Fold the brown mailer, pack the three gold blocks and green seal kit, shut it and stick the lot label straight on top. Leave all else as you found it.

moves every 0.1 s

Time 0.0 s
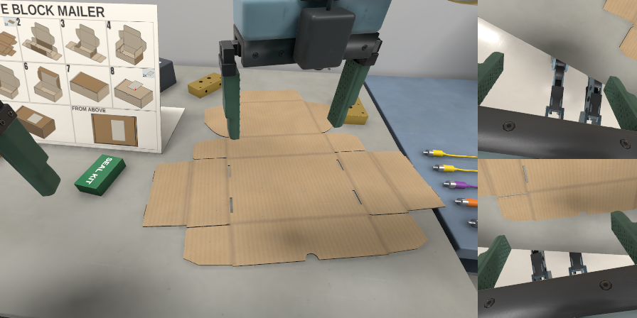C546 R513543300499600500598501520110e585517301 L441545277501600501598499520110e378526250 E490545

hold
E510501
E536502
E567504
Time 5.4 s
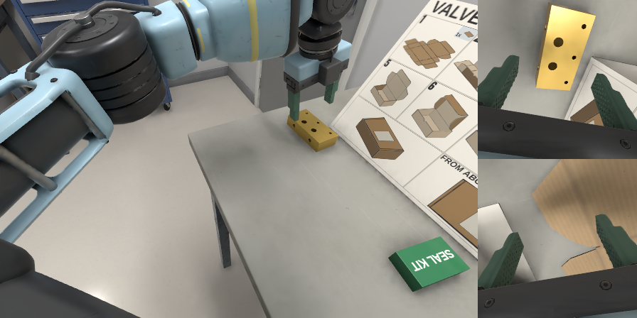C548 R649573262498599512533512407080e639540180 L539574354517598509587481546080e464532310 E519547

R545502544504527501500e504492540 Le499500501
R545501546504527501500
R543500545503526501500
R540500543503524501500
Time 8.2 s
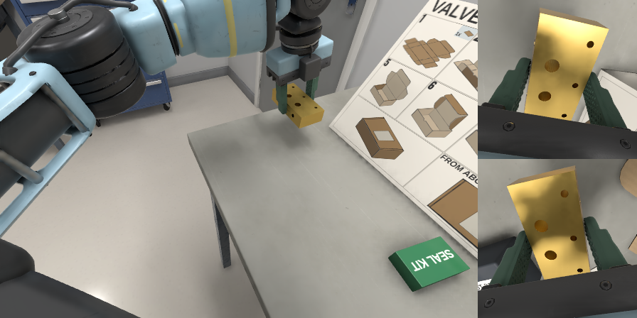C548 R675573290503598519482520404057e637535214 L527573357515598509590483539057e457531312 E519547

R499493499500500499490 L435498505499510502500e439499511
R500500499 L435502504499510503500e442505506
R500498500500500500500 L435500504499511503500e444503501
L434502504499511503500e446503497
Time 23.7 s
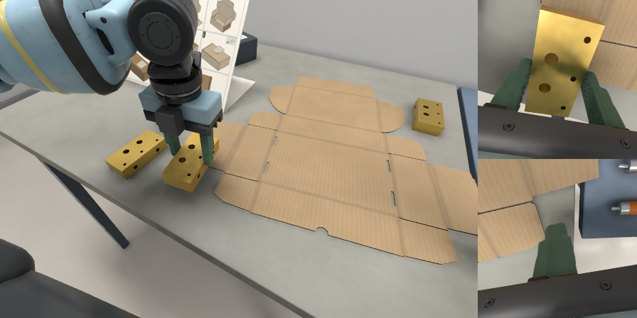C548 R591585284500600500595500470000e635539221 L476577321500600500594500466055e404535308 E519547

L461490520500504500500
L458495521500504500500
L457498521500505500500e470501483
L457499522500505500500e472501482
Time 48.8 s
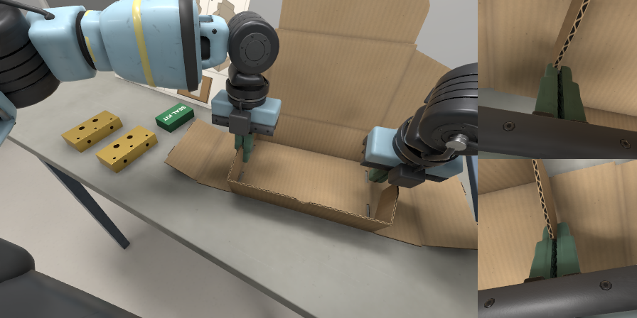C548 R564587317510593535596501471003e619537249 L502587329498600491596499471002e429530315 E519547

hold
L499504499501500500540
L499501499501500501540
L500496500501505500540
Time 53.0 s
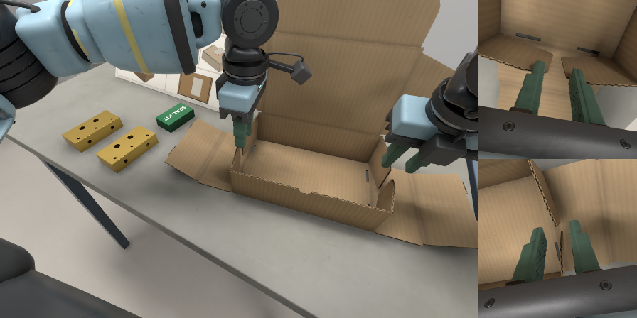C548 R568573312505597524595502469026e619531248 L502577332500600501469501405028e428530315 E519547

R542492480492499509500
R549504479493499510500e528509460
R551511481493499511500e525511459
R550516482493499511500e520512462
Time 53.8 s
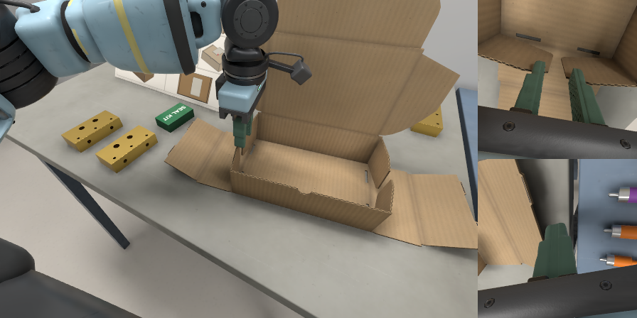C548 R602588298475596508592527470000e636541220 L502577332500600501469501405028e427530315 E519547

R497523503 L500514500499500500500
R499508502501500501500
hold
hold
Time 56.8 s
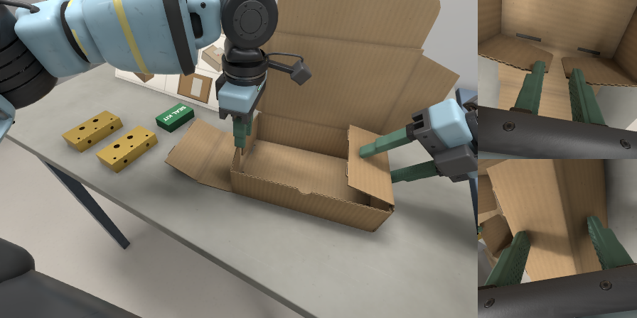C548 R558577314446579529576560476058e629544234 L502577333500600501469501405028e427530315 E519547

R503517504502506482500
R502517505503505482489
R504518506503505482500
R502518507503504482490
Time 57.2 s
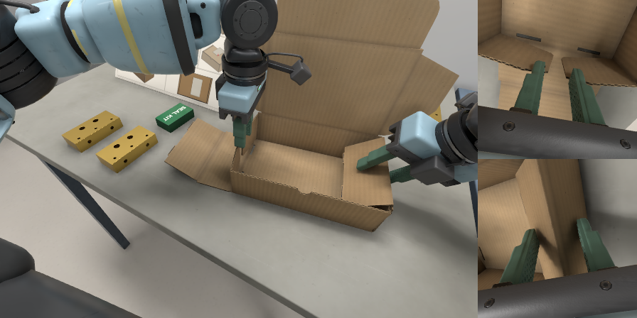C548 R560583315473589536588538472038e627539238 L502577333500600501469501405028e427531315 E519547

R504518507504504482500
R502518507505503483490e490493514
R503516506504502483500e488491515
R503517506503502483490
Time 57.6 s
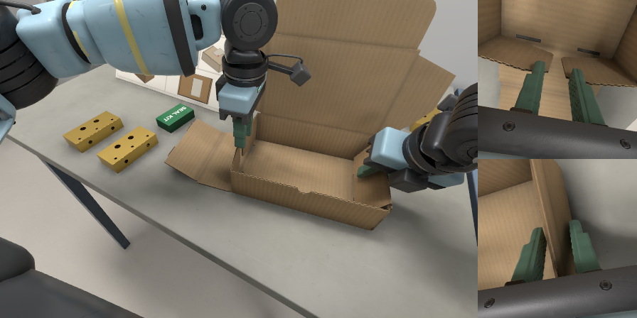C548 R561588317499590543594515470023e623535245 L502578333500600502469502405027e427531315 E519547

R506518506503501484490
R506519504502500484490
R507516502501501483481
R506514503500500484500
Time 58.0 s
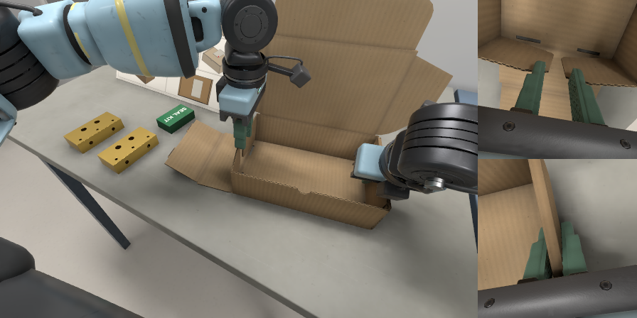C548 R563591318519586548595495471011e618533250 L502578333500600501469501405027e427531315 E519547

R503514503500501490500
R503514502
hold
R503514502499502494500
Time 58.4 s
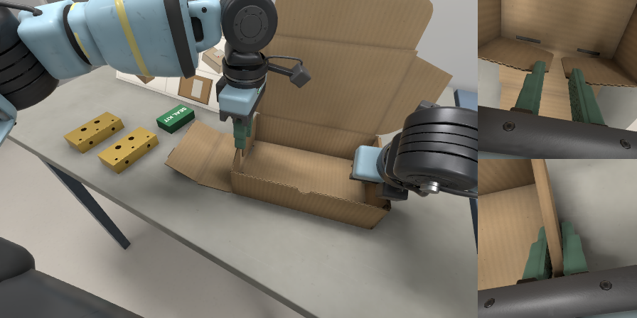C548 R564591318520585549596494472012e617533251 L502578333500600501469502405027e427531315 E519547

hold
hold
R502517502499503494507
R502521502499503495500 L500511500498500501511
R502523502499503495507 L500496500
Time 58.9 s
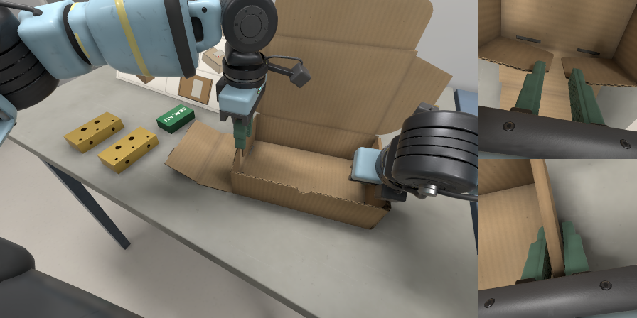C548 R564592318521585549595493471014e617533251 L502578333500600501469501405030e428531315 E519547

R501523502499502496507 L498483501498497500497
R502524502 L488482506498486498497
R502523502499502496507 L476490510496474498500
R502523502 L469500514495467498497e470501495
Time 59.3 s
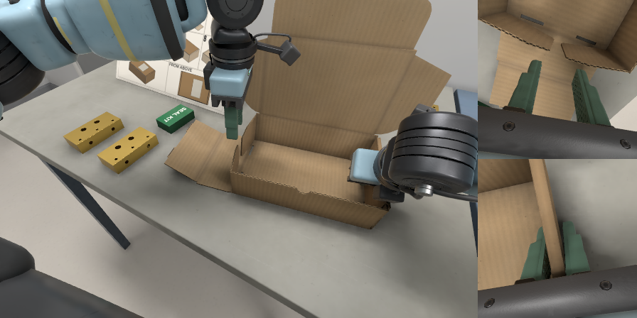C548 R564593318521585548595493471014e617534251 L496572334502600498490498401035e423529314 E519547

R502523503500502496516 L468504514495465497500e469501494
R502523503 L468505514495466497497e467503492
R502523503 L468507513494466498500
L468509514494466498497
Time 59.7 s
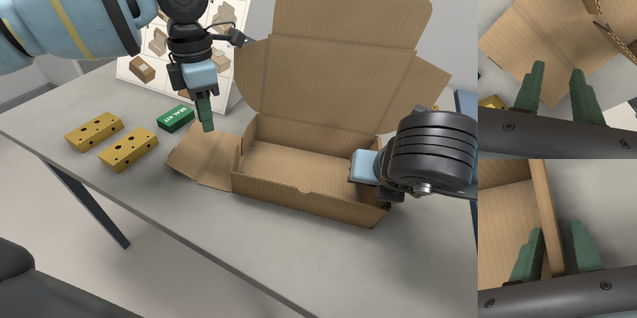C548 R564593318521586547595492471030e616534252 L482573339509599493541490410029e408531311 E519547

L469511513495466498500
L469514513495465498497
R502521504 L470516513495466498500e471507487
R502516504 L473517512495467498497e475506487
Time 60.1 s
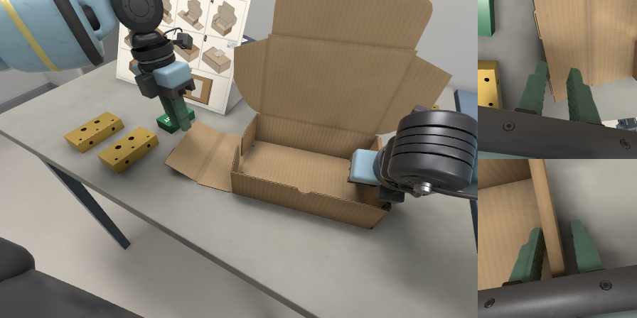C548 R564593317521586546595492471030e616534252 L468578343517598492580481443023e396535305 E519547

R502511504 L478521510495469497500e478508488
R502510504 L490530506496481495497
L500535501497494494500
R501511504 L503523500498499496497
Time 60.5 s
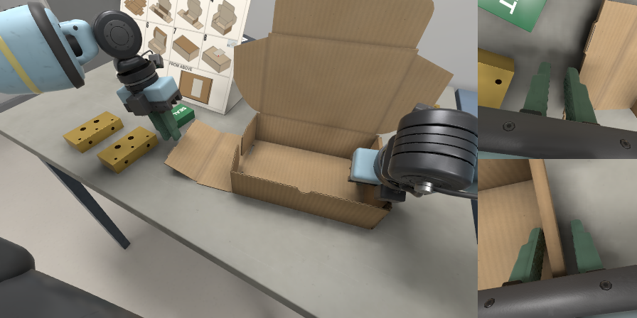C548 R564592317522586547595491471030e616533251 L462590345527596492592472471017e389540301 E519547

L501509501
L500501502500500499497
hold
L500501501500501500497
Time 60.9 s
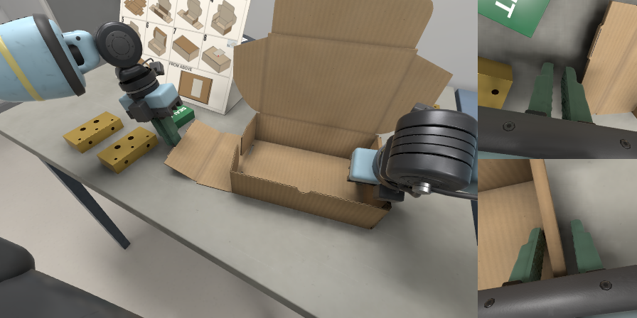C548 R564592318523585547595491471030e616533252 L463591345528596492591470471011e388541301 E519547

L501502501
L502502501499500500494
L507503499497499494500
L512503497496498488500
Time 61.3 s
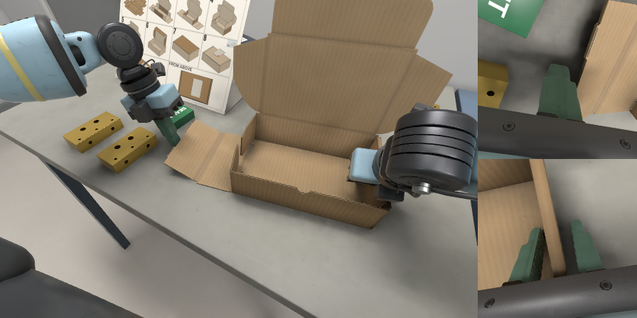C548 R563592318523585547595491471030e616533252 L464592344532594490590467472000e388542301 E519547

L515498496496499486500
L517491495496500487500
L520484495496500488500
L522480495495500488522
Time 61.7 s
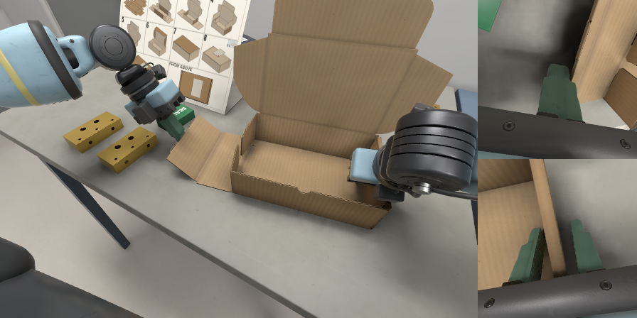C548 R564592318523585547595491471030e616533252 L471588342550586485582448475000e387544299 E519547

L522479495495500487500e500498500
L521482495496500487540
L524484494496500487500
L530486492495500487533
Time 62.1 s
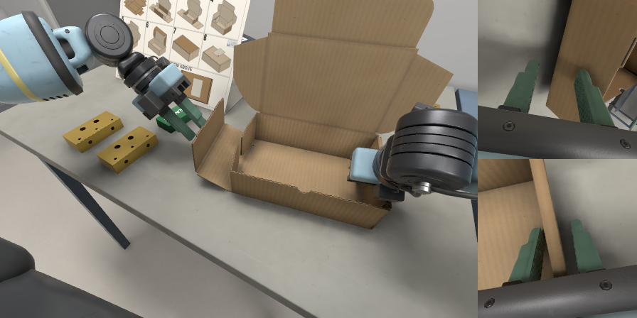C548 R564592317523585547595491471030e616533252 L481579339565573481570432479044e387544300 E519547

L535489490496500488500
L539493489497500490516
L544495487499500498500e523497514
L546497487502500505500e530488517
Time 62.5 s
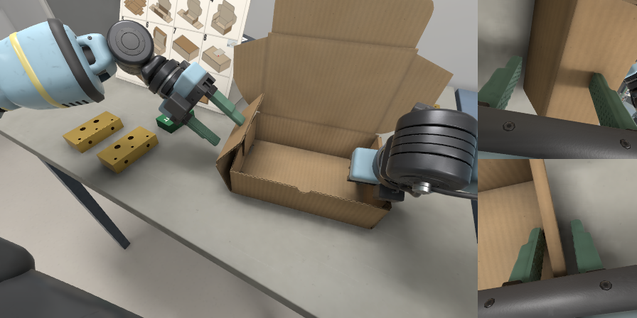C548 R564592317523585547595491471030e616533252 L498575334574564478561423481074e394546304 E519547

L532502491506497510500
L515508497509495513489
L506512501511494513500
L503516503512494513480
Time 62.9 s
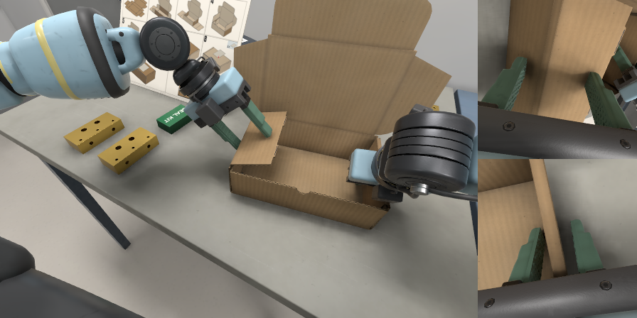C548 R564593318523585547595491471030e616533252 L507577331563577491574437477063e402539309 E519547

L499518505513495514500
L500518505513495513489
L500517506513495513500e514486505
L501517507514496512490e516486504
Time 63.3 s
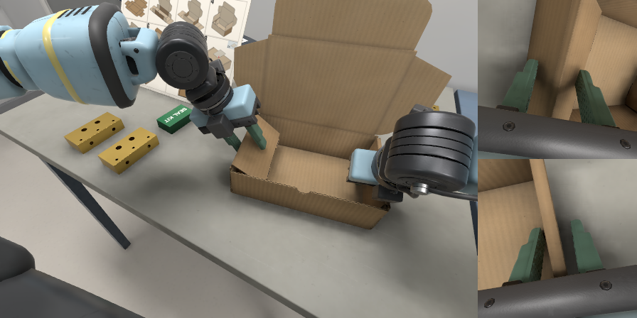C548 R564593318523585547595491470030e616533252 L507583333546588512587458474043e407533310 E519547

L500516508514497512500
L502517506513497511490
L500515507513498511500
L499517506513499512490
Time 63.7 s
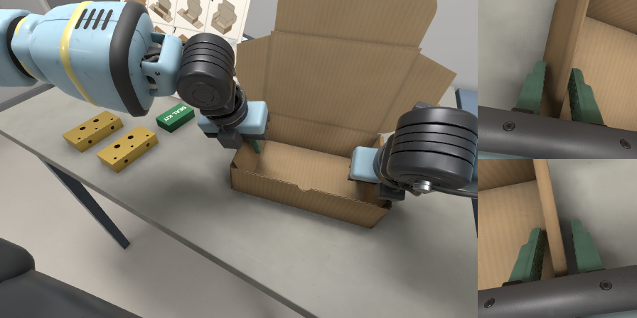C548 R564592318523585547595491470030e616533252 L506586335528590533594481471025e415527312 E519547

L498517508513499512475
L497517508512499511500
L497517506510499512500
L497519506509500512500e523497503
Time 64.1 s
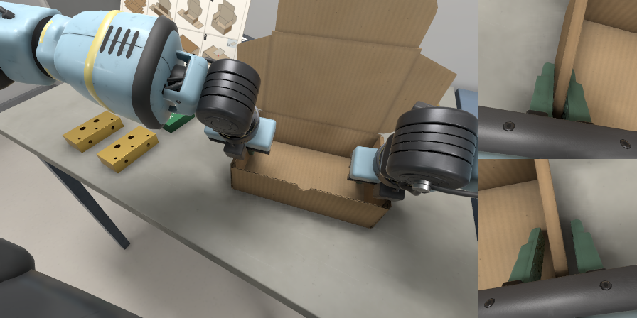C548 R564592318523585547595491470030e616533252 L504588337513586549595503470010e423524313 E519547

L498519505506499509500e520501503
L498519505503498506500e512505503
hold
hold
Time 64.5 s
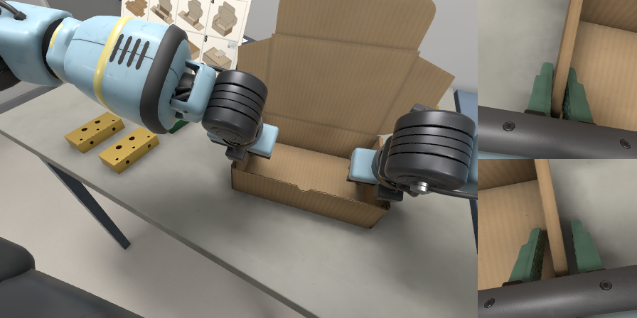C548 R564593318523585547595491470030e616533252 L504589337511584552595507469012e425524314 E519547

R501513505501500498500 L499519504501497505507
R501514507 L499520504501497504500
R502516508502500498500 L500520504501498504507
R502519507 L500521503500498503507
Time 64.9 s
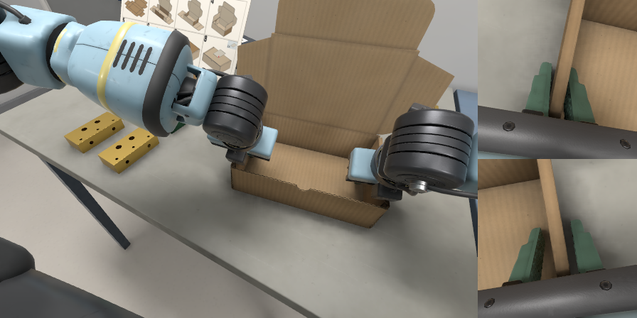C547 R564593319522585547596491472030e616534253 L504590338510584553595508470014e425525314 E519547

R503521506 L501522503501498503507
R503523506 L501524503
R503524506 L501523503501499502507
R503524506 L501524503
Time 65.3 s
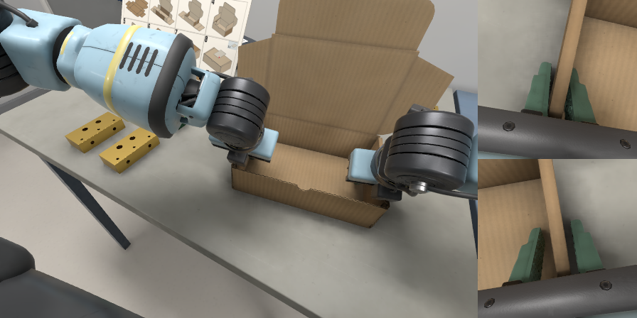C547 R564593319522585547596491472030e616534253 L504592338509585551595508470015e426526315 E519547

R503524507 L501523504
R503524507 L501522504503499501515
L501523505
L501524505
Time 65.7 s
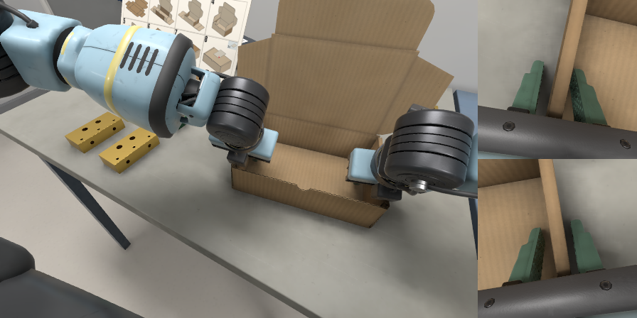C547 R563594319521586547596491472030e616534253 L504592338509586550595508470030e426526315 E519547

hold
L501524505
hold
hold
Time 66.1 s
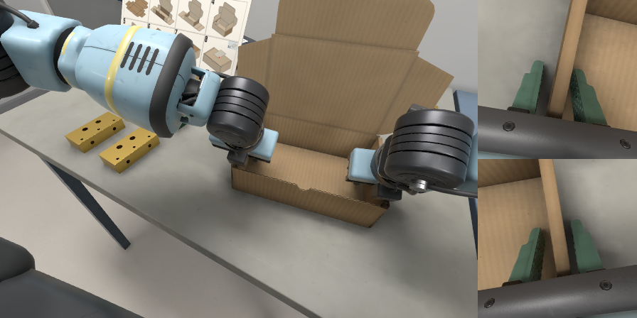C547 R564594319521586547596491473030e616534253 L504592338509586550595508470030e426526315 E519547

R504522508505501495497 L501523506507499502500
R505521510507501493500 L501522507509499502500
R505521510508501493497 L501522507509499502500
R505521510508501493500 L501522507509499502500
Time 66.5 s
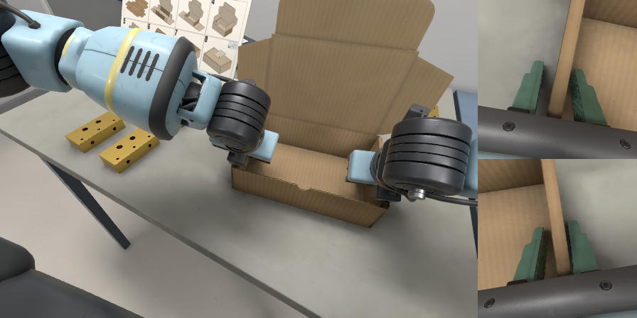C547 R564592320524582553596489473024e616534253 L504592338508583554595510469030e427526315 E519547

R504522509506502494497 L501522508510499502500
R504524508 L501522508510499502500
R503524507504502496497 L500523507510499503500
R504524507504502496508 L500523507
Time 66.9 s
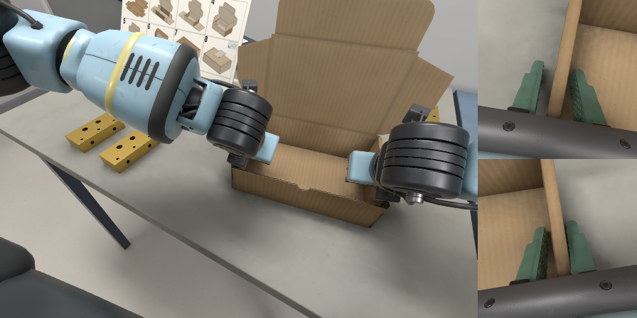C547 R564592320525580554595488472021e616534253 L504591339508580560594514469030e427525315 E519547

R504524507503501494500 L500524506507498502500
R505523507504501492500
R505523508505501492500
hold
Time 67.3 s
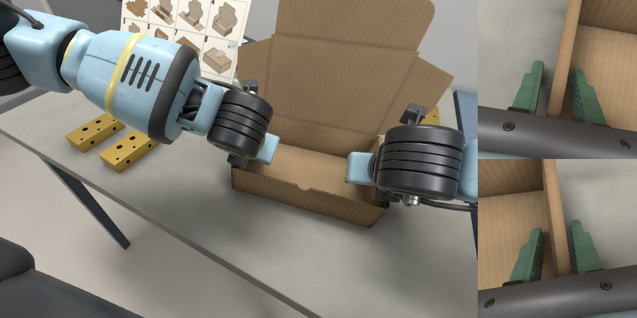C547 R565591321528578555595484473030e615533254 L504591339508579561594515469030e428525315 E519547

R504524507504502494500
hold
hold
hold
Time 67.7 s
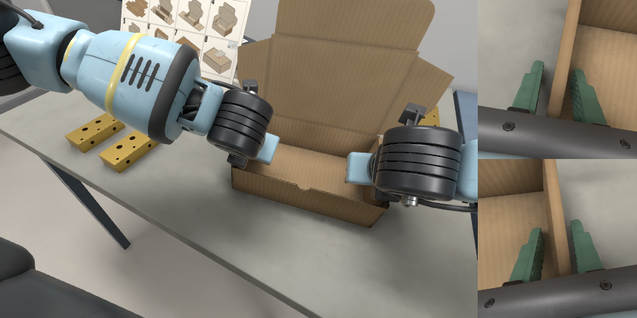C547 R565591321529578556595483474030e615533254 L504591339508579560594515469030e428525315 E519547

R502518505501503500504 L501517503501498500504e508503501
R501510503498503504500 L501509502497497499500e502500500
R501501503497503506500 L500500502497497498500e498498499
R501494502498503506500 L500492502497497498500
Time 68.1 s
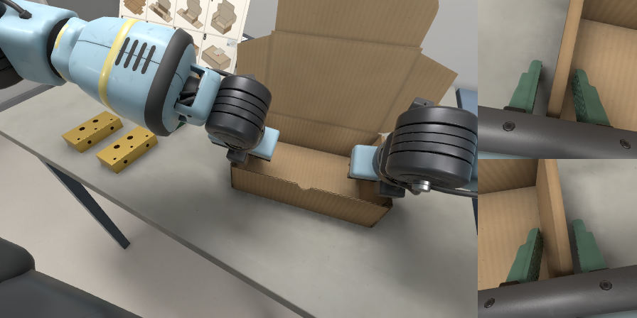C548 R564590319523584549596490473034e615532251 L504589337508584553595510470034e426522312 E519547

R500493500499502503500 L500492500499498498500
R500496499 L500495499
hold
L500501501500500500500
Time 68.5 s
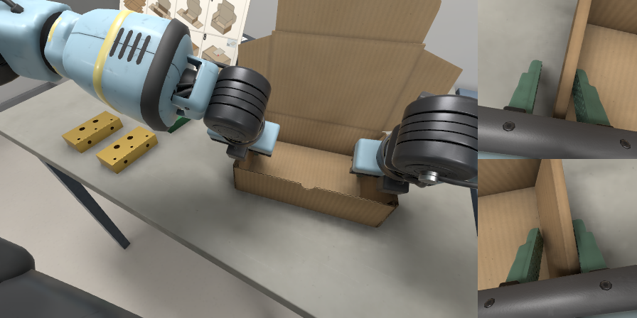C548 R563588319522585548595491472034e616531251 L504587337509584553595508471034e425522312 E519547

hold
hold
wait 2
R501501499 L499502499
R501502498
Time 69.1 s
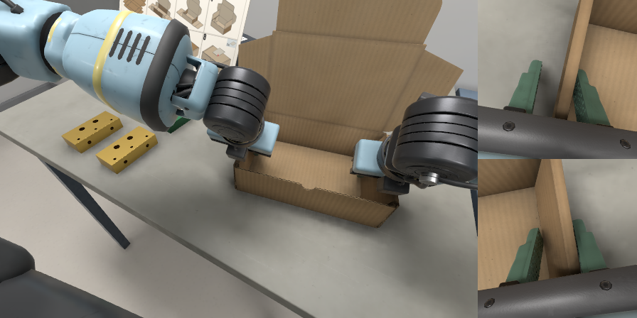C548 R564589319522585549595491471034e616531251 L504588337509584553595508471034e425522312 E519547

hold
hold
hold
R507503501500501499495
R513505501499502498500
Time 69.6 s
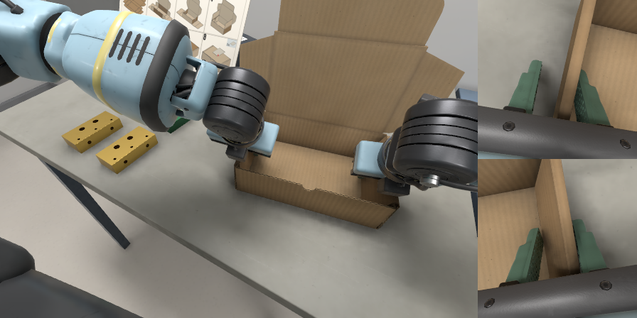C548 R565589319523584549595491471030e617532250 L504588337509584553595508471034e425522312 E519547

R510505501499501498495
R504503500
R501502500500500500495
R500501500
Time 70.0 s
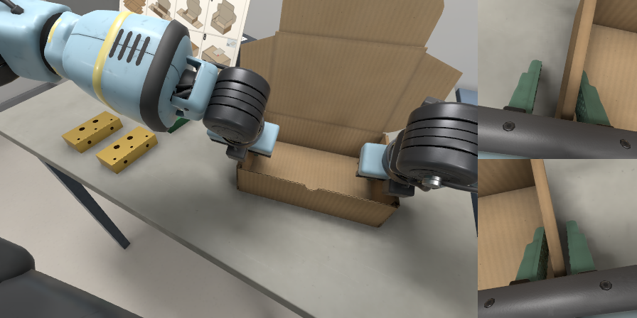C548 R567591319524584548595489470021e617532249 L504588337509584553595508471035e425522312 E519547

R500500500500500500495
hold
R501501500500501500495
hold
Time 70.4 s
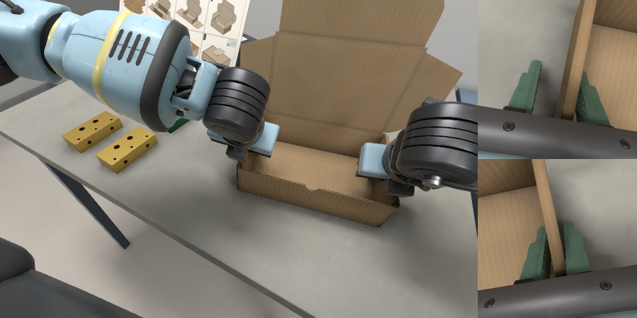C548 R567590319524585548595490470015e617532249 L504588337509584553595508471035e425522312 E519547

R501501500
hold
R501502500500500498496
R501506500500500498505
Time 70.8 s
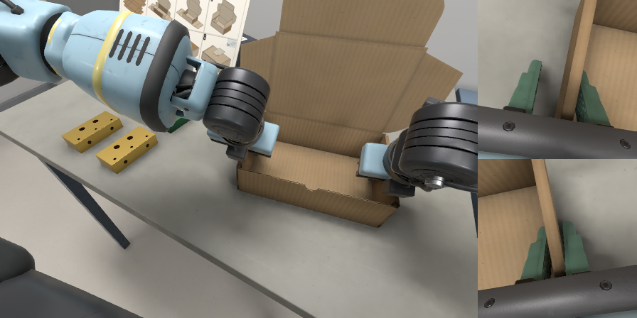C548 R567591319522585548595491471014e618533249 L504588337509584553595508471035e425522312 E519547

R502511500e496501504
R502516500
R502520500499501497505
R502523500
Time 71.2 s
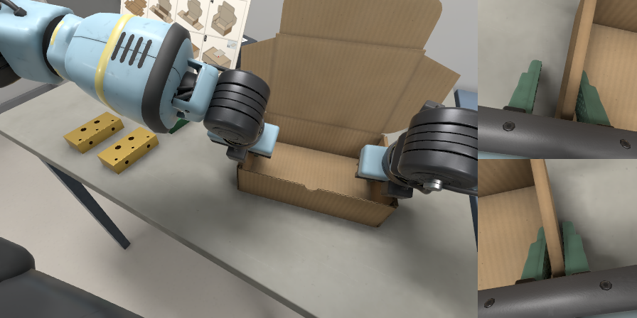C548 R567592320522585549595493471014e618533250 L504588337509584553595508471035e425523313 E519547

R502525500
R502525500
R502525500
hold
